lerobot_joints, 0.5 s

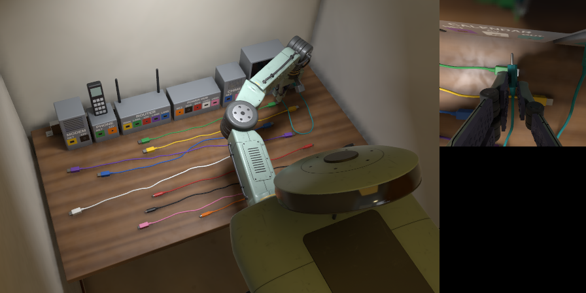R joints -1 101 94 63 -93 -87 -67, 821 -326 873, 16 2 -99, 9 -100 0, 10. Torso joints 620. Base. Camera -181 417 2123, 54 -28 -79, -39 -92 6
{"j1.pos": -1.2, "j2.pos": 100.8, "j3.pos": 94.4, "j4.pos": 63.5, "j5.pos": -92.8, "j6.pos": -87.3, "j7.pos": -67.4, "grip.pos": 9, "t1.pos": 619.8, "forward.pos": 0.0, "left.pos": 0.0, "turn_left.pos": 0.0}

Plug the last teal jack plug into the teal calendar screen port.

{"j1.pos": 0.9, "j2.pos": 99.1, "j3.pos": 94.5, "j4.pos": 59.9, "j5.pos": -91.7, "j6.pos": -85.8, "j7.pos": -60.8, "grip.pos": 0, "t1.pos": 619.8, "forward.pos": 0.2, "left.pos": 0.2, "turn_left.pos": 0.0}
